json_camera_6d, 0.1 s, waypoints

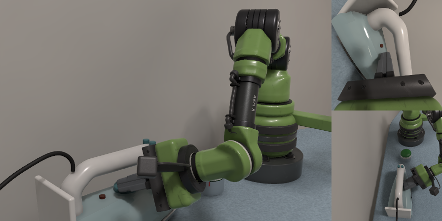R -56 114 539, -86 28 42, -24 -96 14, 0. Camera 1221, 0 -97 -25
{"arm": {"position": [-0.056, 0.114, 0.539], "rotation": [-0.443, -0.020, -0.896, -0.240, -0.961, 0.140], "gripper": 0.000}}

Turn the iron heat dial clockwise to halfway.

{"arm": {"position": [-0.060, 0.116, 0.537], "rotation": [-0.443, -0.020, -0.896, -0.254, -0.956, 0.147], "gripper": 0.000}}
